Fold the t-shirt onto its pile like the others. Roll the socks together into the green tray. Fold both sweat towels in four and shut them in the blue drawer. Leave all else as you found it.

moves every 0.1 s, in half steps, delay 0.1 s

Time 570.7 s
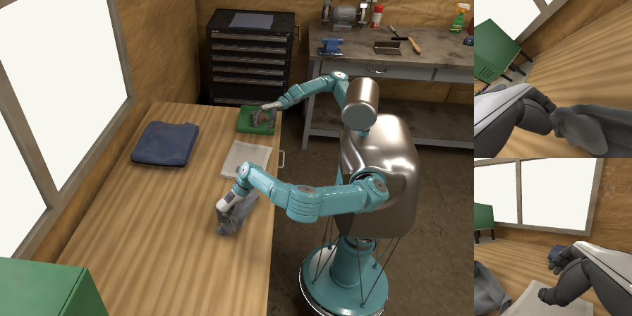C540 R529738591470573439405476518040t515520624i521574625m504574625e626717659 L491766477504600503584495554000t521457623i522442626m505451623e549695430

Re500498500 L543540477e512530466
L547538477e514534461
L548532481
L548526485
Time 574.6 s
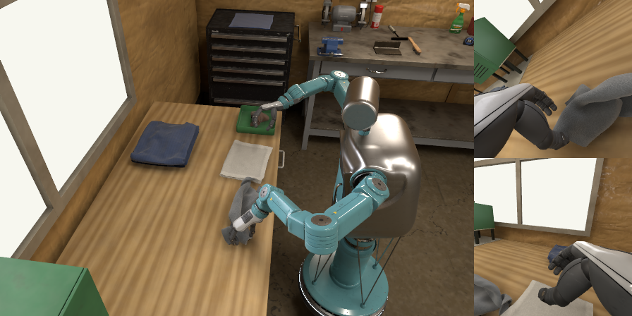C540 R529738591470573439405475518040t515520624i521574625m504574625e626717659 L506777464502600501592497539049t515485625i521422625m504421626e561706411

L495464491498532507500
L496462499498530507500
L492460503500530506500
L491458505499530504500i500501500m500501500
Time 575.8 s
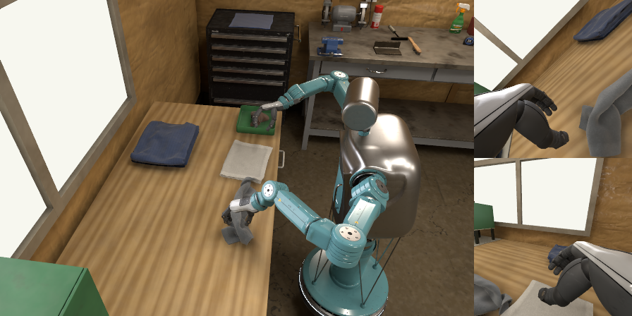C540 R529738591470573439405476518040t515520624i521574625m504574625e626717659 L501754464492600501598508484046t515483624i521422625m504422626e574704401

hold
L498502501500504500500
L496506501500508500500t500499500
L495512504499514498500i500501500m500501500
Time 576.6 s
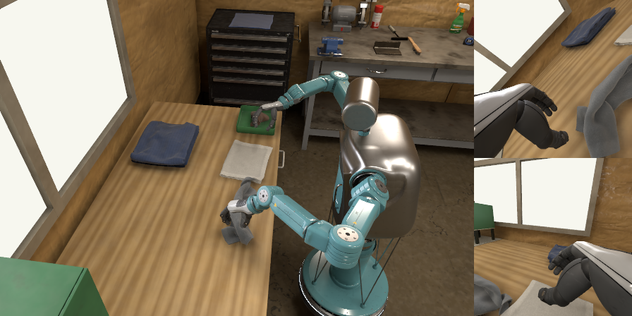C540 R529738591470573439405476518040t515520624i521574625m504574625e626717659 L500758466493600501594507466043t515481624i521424625m504424625e573705401

L489524512499534498500t500501500i500501500
L489524512499534496500t500501500
L489524512499534498500t500501500
L488522513497534499500
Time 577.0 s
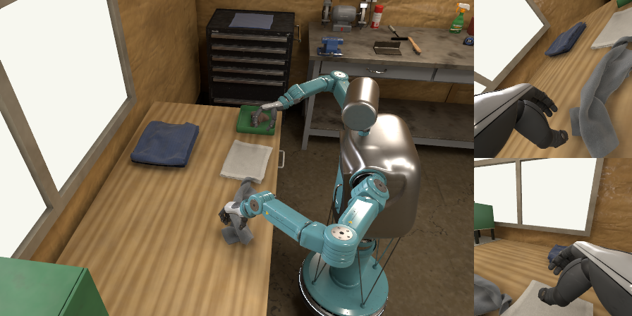C540 R529738591470573439405476518040t515520624i521574625m504574625e626717659 L497763469496600502583505444041t515481624i521425625m504425625e570706403

L489522512497534499500
L489524512499534498500t500495500i500503500m500502500
L489524510499534498500t500498500i500502500e475502519
L489524510497534499500t500494499i500504499m500502499e472506522
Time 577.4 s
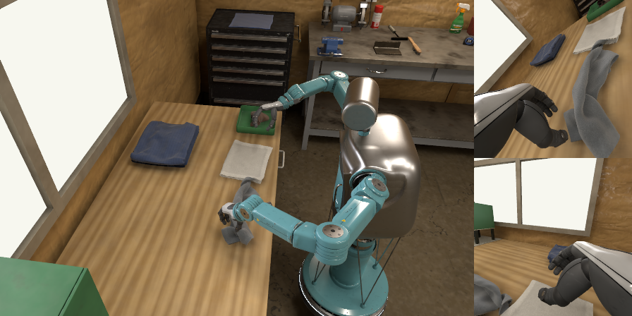C540 R529738591470573439405476518040t515520624i521574625m504574625e626717659 L495768471498600502567503425038t515479624i521427625m504426625e566708406

L489522512497534499500t500501500i501500500m500501500
L491524511497532497500t500501500
L491518510497528499500i500499501
L494512506500518500500
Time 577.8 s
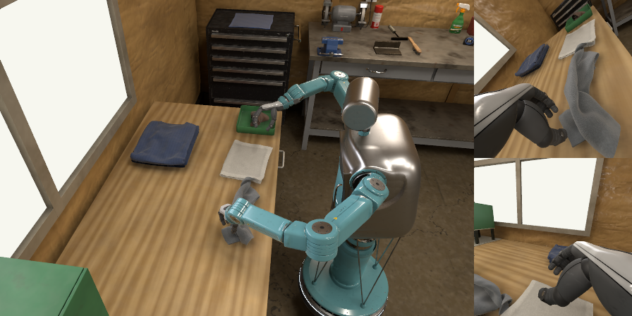C540 R529738591470573439405476518040t515520624i521574625m504574625e626717659 L493772474500600500547500412036t515478624i521428625m504428625e560710410

L497508503500510500500
hold
L498502501500502500500
hold
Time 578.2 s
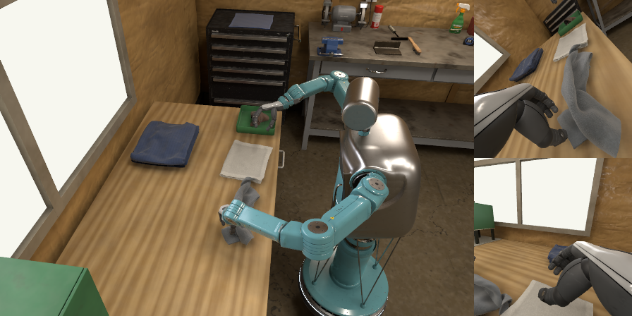C540 R529738591470573439405476518040t515520624i521574625m504574625e626717659 L492774474500600500541500409036t515479624i521428626m504428625e558712412

hold
hold
L500504500
L502508499i500501500
L502516499t500499500
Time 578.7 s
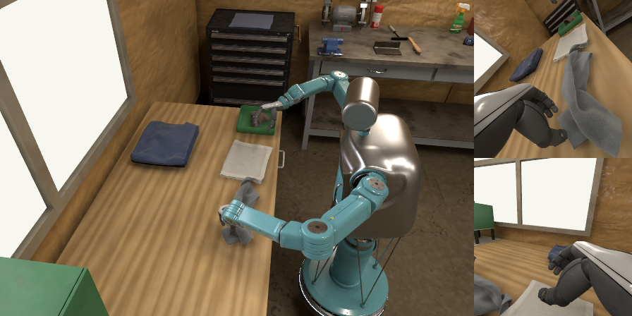C540 R529738591470573439405476518040t515520624i521574625m504574625e626717659 L492774474500600501541501409036t515479624i521428626m504428625e558712412

L501524497i500501500m500501500
L501530497t500496500i500503500
L501534497t500499500i500501500m500502500
L501532497497500499500t500496499i500503499
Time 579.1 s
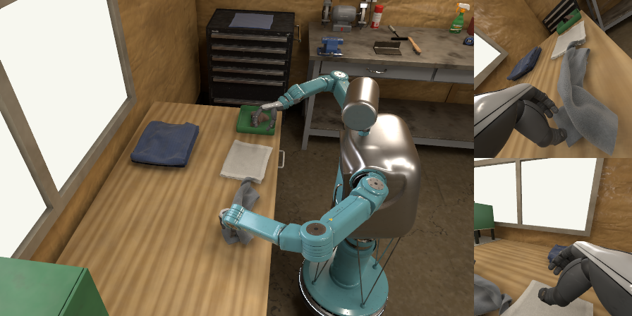C540 R529738591470573439405476518040t515520624i521574625m504574625e626717659 L493780474500600500541501409033t515477624i521430626m504429625e557714412

L501528497t500501500i500499500
L499520498i500499500
L499512498
L500506500
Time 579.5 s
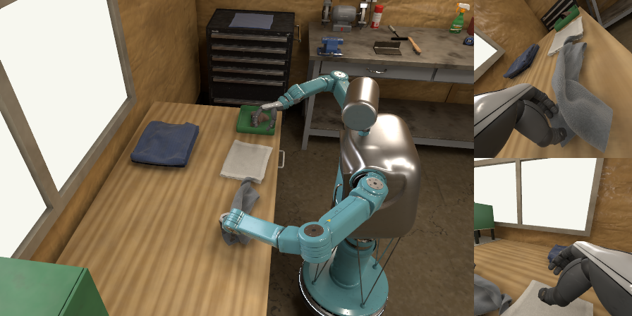C540 R529738591470573439405476518040t515520624i521574625m504574625e626717659 L493785474500600499541499409032t515477624i521430625m504430625e557716413

Le497494503
hold
hold
hold
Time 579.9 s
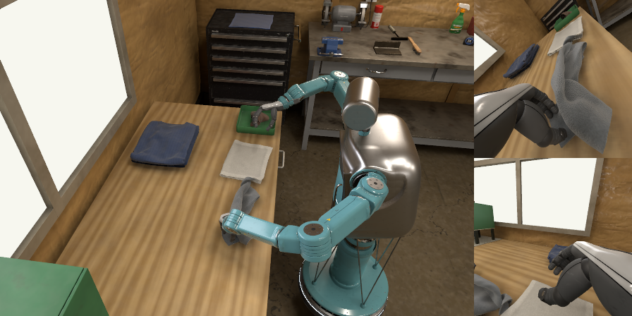C540 R529738591470573439405476518040t515520624i521574625m504574625e626717659 L493785474500600500541499409032t515477624i521430625m504430625e556716413

Li501498500
L500506500
hold
L500506500i500498501
hold
L500506500
hold
L500508500i500497501
Lt500499500i500501500
Lt501491498i500505499m500503499
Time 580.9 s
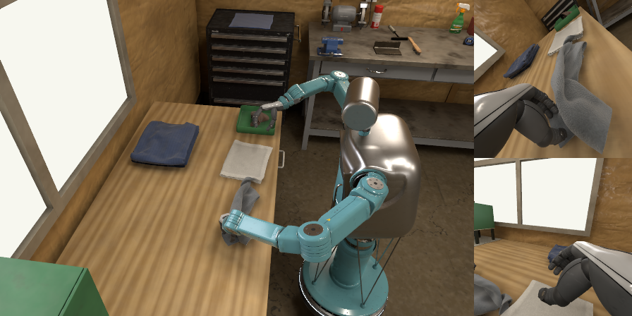C540 R529738591470573439405476518040t515520624i521574625m504574625e626717659 L493785474500600500541500409032t515477624i521431625m504430625e556716413

Lt500498500i500501500m500501500
L501508497t501491499i500506499m500503500
Lt499502501i500500501m500501500
Lt500497500i500503500m500501500
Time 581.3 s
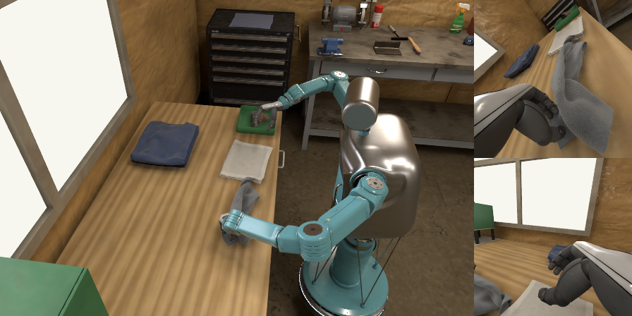C540 R529738591470573439405476518040t515520624i521574625m504574625e626717659 L492785474500600500541500409025t516472624i521433625m504432625e556716413

Lt501488497i499509498m500505499
Lt500502500i500499500m500500501
L501510497t499503501i500499501m500499501
Lt499507502i500498501m500499501
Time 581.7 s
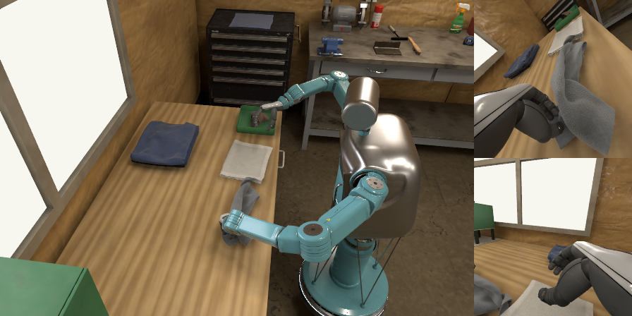C540 R529738591470573439405476518040t515520624i521574625m504574625e626717659 L493786474500600500541500409014t516465622i521437624m504436625e556716413

Li500498501
Lt501489497i500505498m500505498
Lt500498500i500500501m500502500
Lt501492498i500503499m500502499
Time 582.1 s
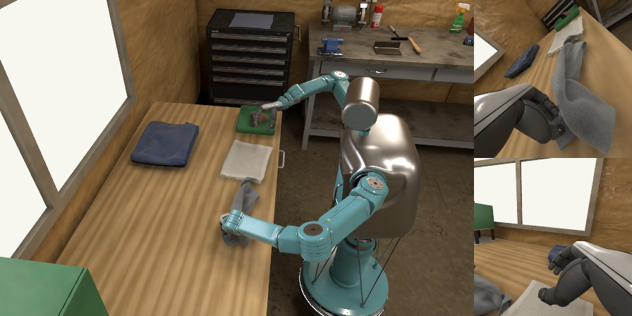C540 R529738591470573439405476518040t515520624i521574625m504574625e626717659 L493786474500600500541500409014t516467623i521438624m504437624e556716413

Lt500503501i500498501m500500501
Lt500498500i500501500m500501500
Lt501486495i500510497m500505498
Lt503472488i499518493m501510496
Lt504469484i499522490m501511495
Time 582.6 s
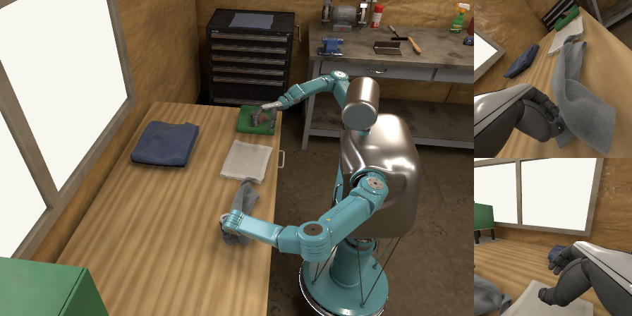C540 R529738591470573439405476518040t515520624i521574625m504574625e626717659 L493786474500600500541500409010t515463623i521439624m504439624e556716413

Lt504474487i499519492
Lt504473486i498520492m500508497
L501508497t503473485i497520491m500509496
Lt504472484i499522490m500510496
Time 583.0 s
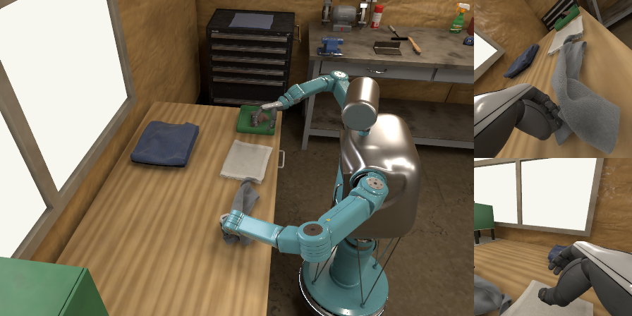C540 R529738591470573439405476518040t515520624i521574625m504574625e626717659 L493786474500600500541500409001t516458621i521442624m505442623e556716413

Li503523490
hold
Lt506471484m500510496
L504510499t505470484
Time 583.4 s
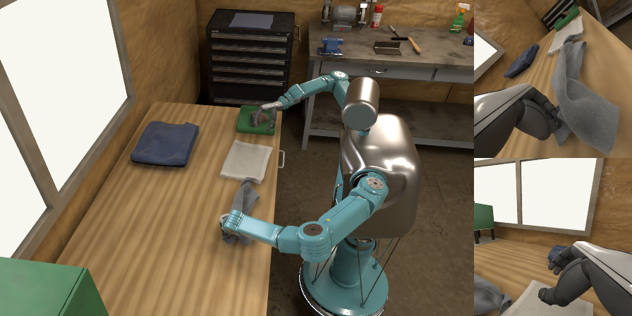C540 R529738591470573439405476518040t515520624i521574625m504574625e626717659 L492786474500600500541500409001t515459622i520442624m504444623e556716413

Li500524489m501510496
hold
Lt505469483m501510495
hold
Li500524489m500511495
hold
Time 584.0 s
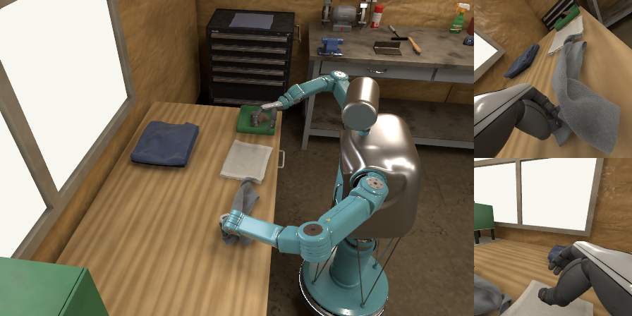C540 R529738591470573439405476518040t515520624i521574625m504574625e626717659 L492786474500600500541500409000t515459622i520442625m504445624e556716413

L502508499t505468483
L499506496
L492500496i500525488
L482490496t506467482
L471480495
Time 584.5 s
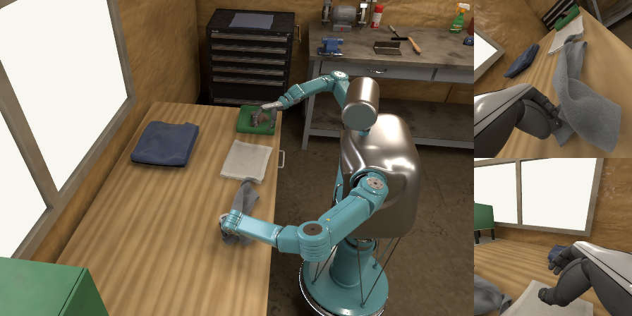C540 R529738591470573439405476518040t515520624i521574625m504574625e626717659 L491785473500600500541500409000t515459622i520442625m504445624e556716414

L464468500500502500500m501511495
L461460505
L459456510503502501500
L460458514505502502500m501511494
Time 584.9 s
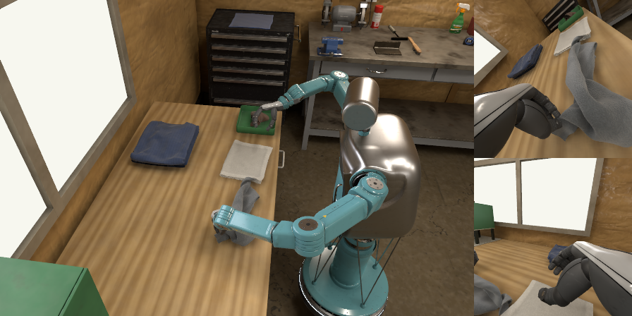C540 R529738591470573439405476518040t515520624i521574625m504574625e626717659 L484778474500600500540500408000t515459623i521442625m504446624e553716418

L462458518508502504500i499526487
L463456521510504503500
L467454522512504504500
L474454522513504506500e486490522
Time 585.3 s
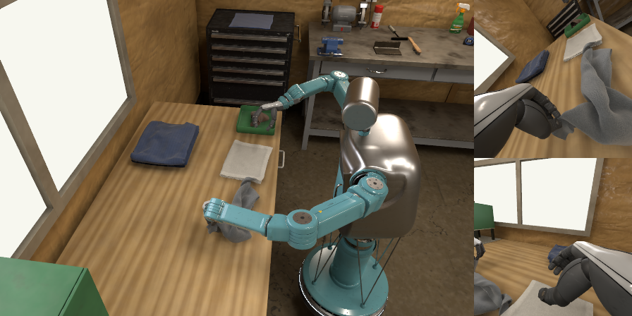C540 R529738591470573439405476518040t515520624i521574625m504574625e626717659 L476769478498600506537506407000t515459623i520442625m503446624e548715424

L484454520511504507500
L495452521510504505500
L501452521511504502500
L503450520512504504500
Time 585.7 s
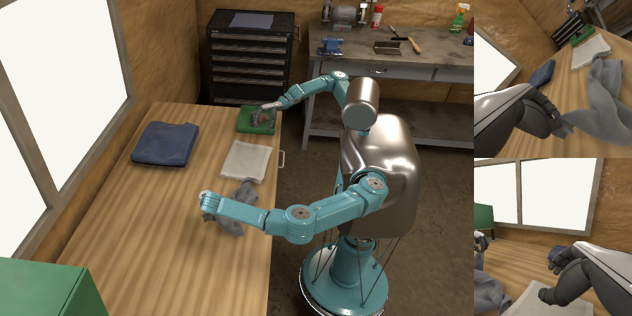C540 R529738591470573439405476518040t515520624i521574625m504574625e626717659 L473759483495599514534515407000t515459623i520442625m503446624e547713427

L505450521512504504500
L506452523512506504500
L507450525512506504500
L509450525512506504500t505467482e502486499
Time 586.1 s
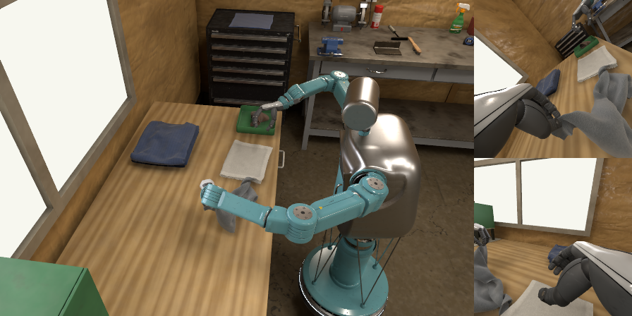C540 R529738591470573439405476518040t515520624i521574625m504574625e626717659 L474749488493597523530524408000t515459623i520442625m503446624e547711426

L510454524511506502500e501484502
L510460522511504502500
L506472517509504501500
L503482508
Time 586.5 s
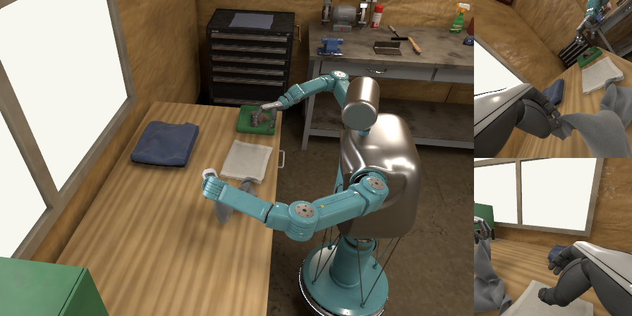C540 R529738591470573439405476518040t515520624i521574625m504574625e626717659 L476739493491595531526532409000t515458623i520442625m503446624e547709426

L501492504503502501500
hold
L500500500
hold
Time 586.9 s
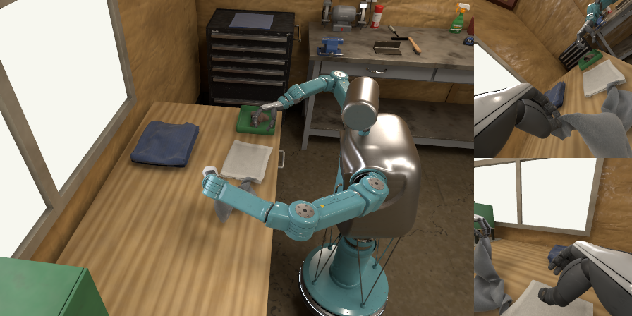C540 R529738591470573439405476518040t515520624i521574625m504574625e626717659 L476738494491594533525534409000t515458623i520442626m503446624e547709426

hold
hold
hold
hold
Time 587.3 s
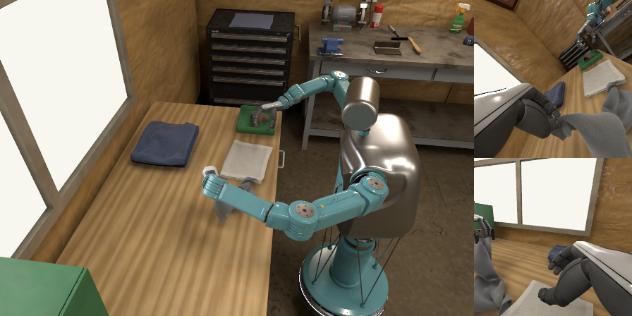C540 R529738591470573439405476518040t515520624i521574625m504574625e626717659 L476738494491594533525534409000t515458623i520442626m503446624e547709426

hold
hold
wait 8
L501494504
L505486507502498499500
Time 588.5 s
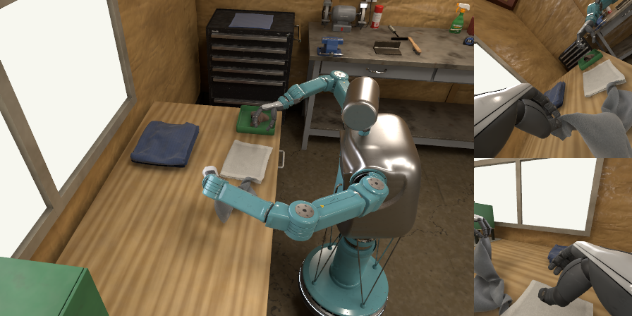C540 R529738591470573439405476518040t515520624i521574625m504574625e626717659 L476738494491594533525534409000t515458623i520442626m503446624e547709427

L509474514504498501500
L513462519505500502500
L517452526507500502500
L519446529509500501500
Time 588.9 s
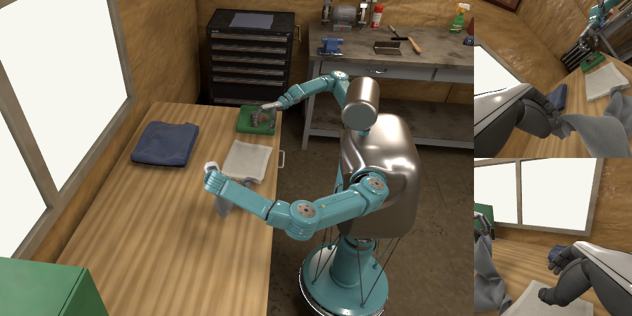C540 R529738591470573439405476518040t515520624i521574625m504574625e626717659 L478733496490593535525536410000t515458623i520442626m503446624e548707426

L522444533510500503500e509478495
L524446532510500503500e509476495
L524448532510500503500
L524450534510500503500
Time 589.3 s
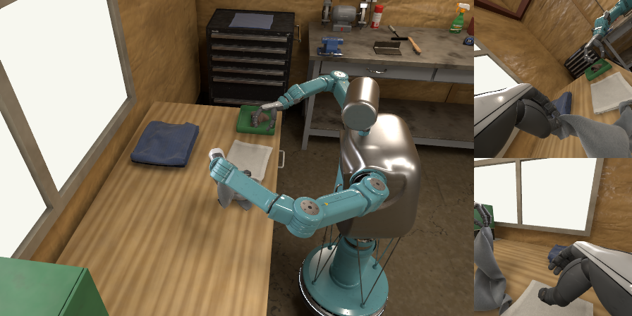C540 R529738591470573439405476518040t515520624i521574625m504574625e626717659 L482721503489591540525542413000t515458623i520441626m503446624e549703425

L525452536510500503500
L525450536510500503500
L527454535509500501500
L528456537509500501500
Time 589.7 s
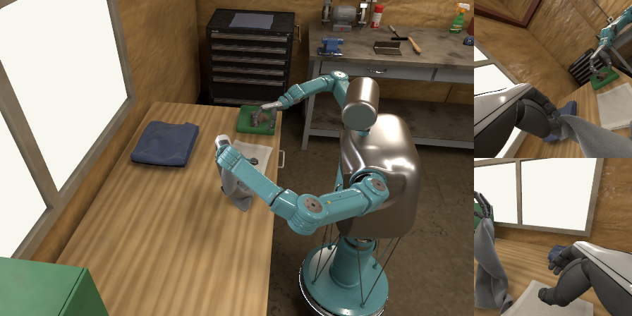C540 R529738591470573439405476518040t515520624i521574625m504574625e626717659 L487711511487588546524548416000t515458622i520441626m503446624e550700425

L528456537511500502500e507478502
L530456538511500502500e507478502
L533458539510500503500
L533460541510500503500
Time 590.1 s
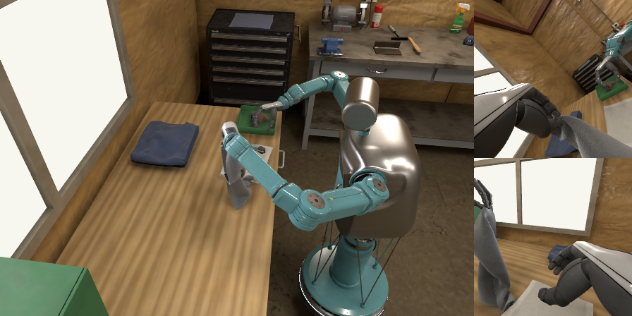C540 R529738591470573439405476518040t515520624i521574625m504574625e626717659 L493701519485584552523554419000t515458622i520441626m503446624e552695426

L533460541511500502500
L533462539511500502500
L532468538510500503500
L528474533508500504500
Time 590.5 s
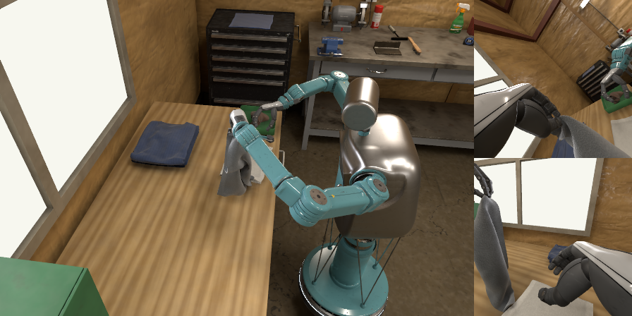C540 R529738591470573439405476518040t515520624i521574625m504574625e626717659 L500693527484580558522560424000t515458622i520441626m503446624e552692427

L521482523507500502500
L513488514
L505494507
hold
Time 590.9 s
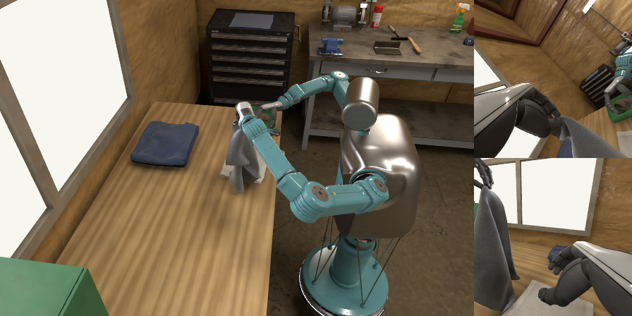C540 R529738591470573439405476518040t515520624i521574625m504574625e626717659 L504688533482577562522564426000t515458622i520441626m503446624e553690428

hold
hold
hold
hold
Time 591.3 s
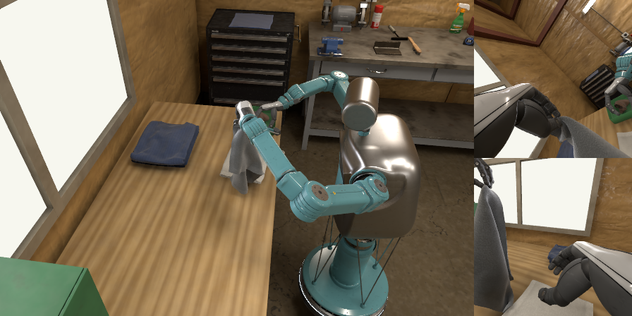C540 R529738591470573439405476518040t515520624i521574625m504574625e626717659 L505688533483577562522564426000t515458622i520441626m503446624e552690428

hold
hold
hold
hold
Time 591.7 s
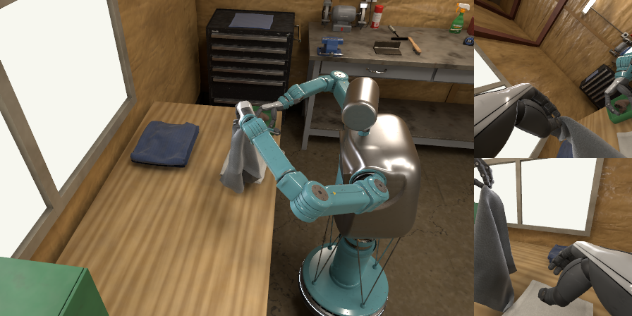C540 R529738591470573439405476518040t515520624i521574625m504574625e626717659 L505688533483577562522564426000t515458622i520441626m503446624e552690428

hold
hold
hold
hold
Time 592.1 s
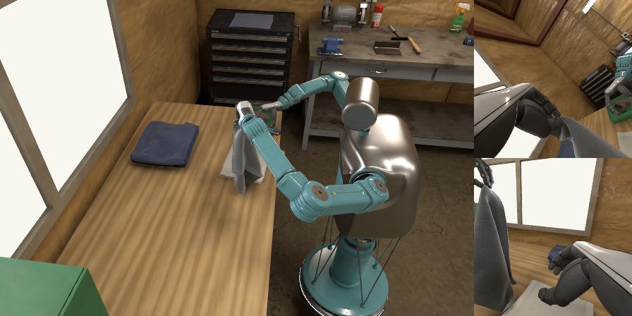C540 R529738591470573439405476518040t515520624i521574625m504574625e626717659 L505688533483577562522564426000t515458622i520441626m503446624e552690428

hold
hold
hold
hold
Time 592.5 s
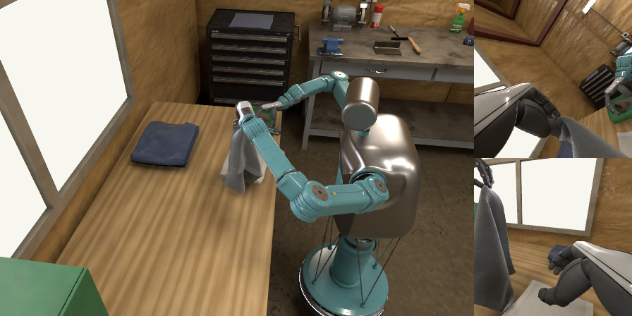C540 R529738591470573439405476518040t515520624i521574625m504574625e626717659 L505688533483577562522564426000t515458622i520441626m503446624e552690428

hold
hold
hold
hold
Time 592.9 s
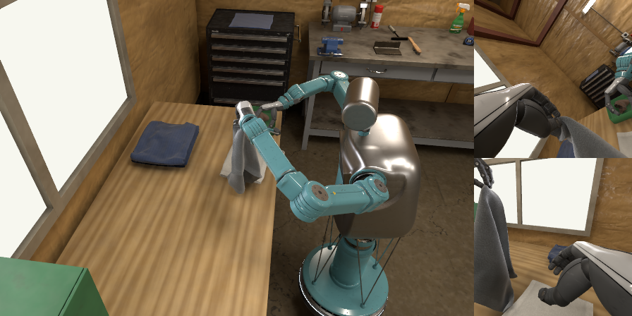C540 R529738591470573439405476518040t515520624i521574625m504574625e626717659 L505688533483577562522564426000t515458622i520441626m503446624e552690428

hold
hold
hold
hold
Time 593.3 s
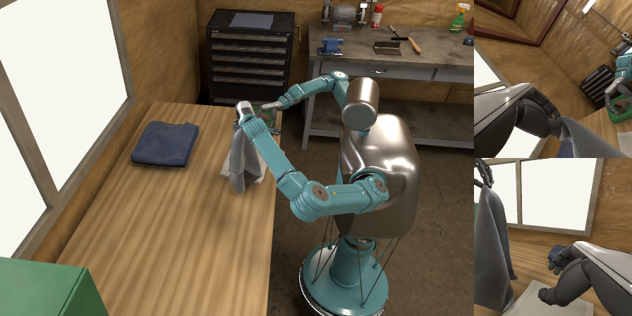C540 R529738591470573439405476518040t515520624i521574625m504574625e626717659 L505688533483577562522564426000t515458622i520441626m503446624e552690428

hold
hold
hold
hold
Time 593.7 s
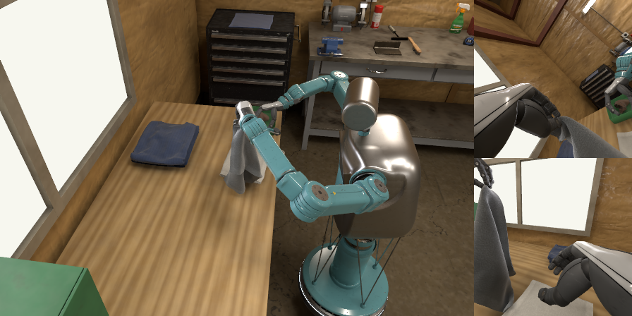C540 R529738591470573439405476518040t515520624i521574625m504574625e626717659 L505688533483577562522564426000t515458622i520441626m503446624e552690428

hold
hold
hold
hold
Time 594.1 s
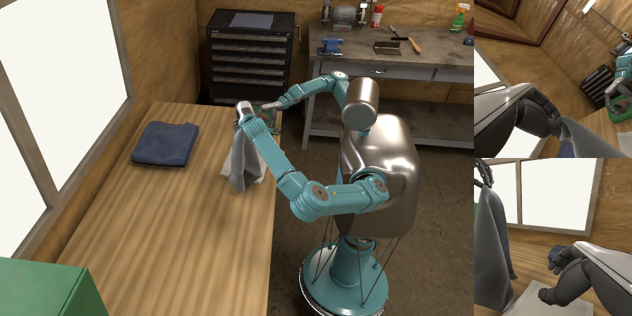C540 R529738591470573439405476518040t515520624i521574625m504574625e626717659 L505688533483577562522564426000t515458622i520441626m503446624e552690428

hold
hold
hold
hold
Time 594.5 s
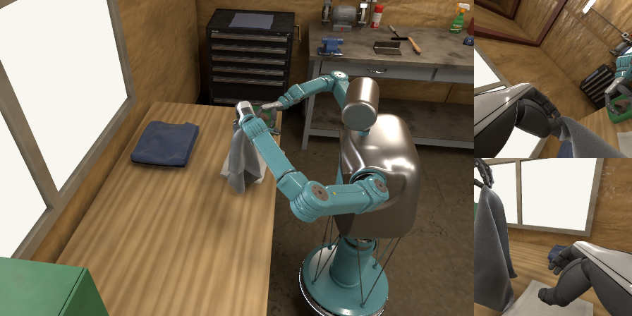C540 R529738591470573439405476518040t515520624i521574625m504574625e626717659 L505688533483577562522564426000t515458622i520441626m503446624e552690428

hold
hold
hold
hold
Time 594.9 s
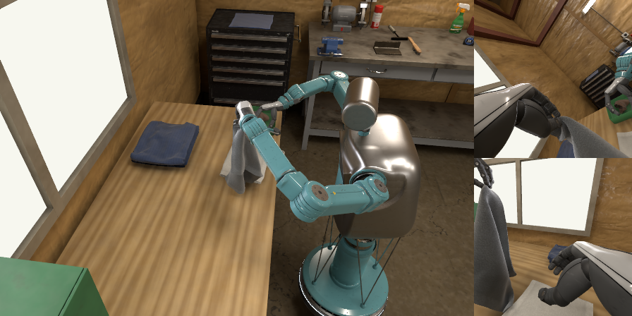C540 R529738591470573439405476518040t515520624i521574625m504574625e626717659 L505688533483577562522564426000t515458622i520441626m503446624e552690428

hold
hold
hold
hold
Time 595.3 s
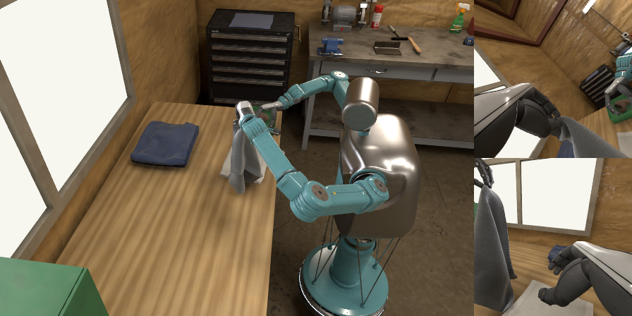C540 R529738591470573439405476518040t515520624i521574625m504574625e626717659 L505688533483577562522564426000t515458622i520441626m503446624e552690428

hold
hold
hold
hold
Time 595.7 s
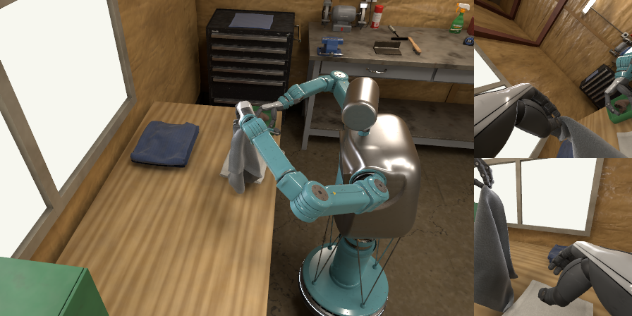C540 R529738591470573439405476518040t515520624i521574625m504574625e626717659 L505688533483577562522564426000t515458622i520441626m503446624e552690428

hold
hold
hold
hold
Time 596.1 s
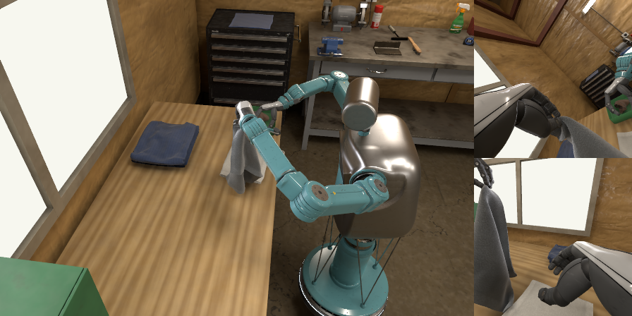C540 R529738591470573439405476518040t515520624i521574625m504574625e626717659 L505688533483577562522564426000t515458622i520441626m503446624e552690428

hold
hold
hold
hold
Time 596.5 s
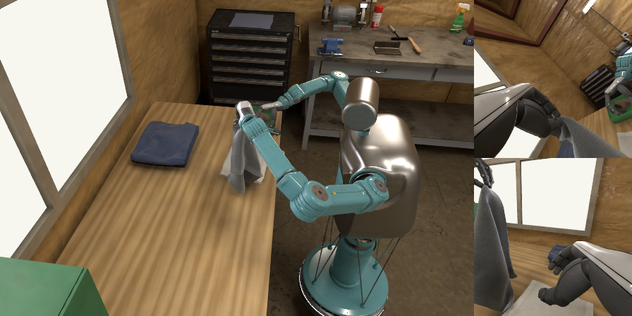C540 R529738591470573439405476518040t515520624i521574625m504574625e626717659 L505688533483577562522564426000t515458622i520441626m503446624e552690428

hold
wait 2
L500496500
L502492499
L502484499503500501500e504490501
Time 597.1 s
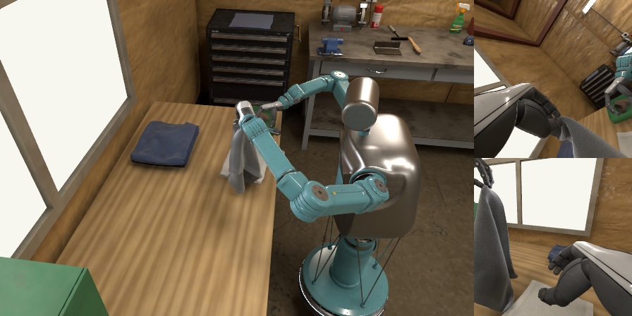C540 R529738591470573439405476518040t515520624i521574625m504574625e626717659 L504688533483577562522564426000t515458622i520441626m503446624e552690428

L500478500
L500472500503500501500
L500472500503502501500
L502472499504502501500
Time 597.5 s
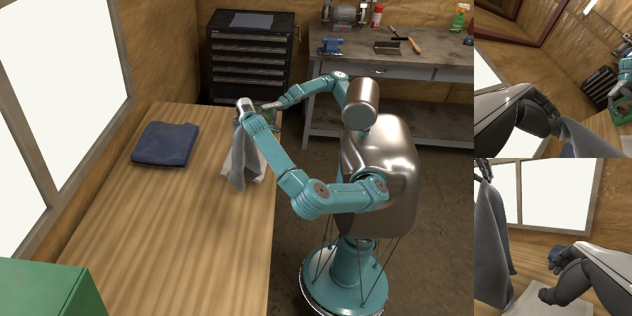C540 R529738591470573439405476518040t515520624i521574625m504574625e626717659 L505684533482576563521565427000t515458622i520441626m503446624e553688429

L502476499504500501500
L502482499
L500488500
hold
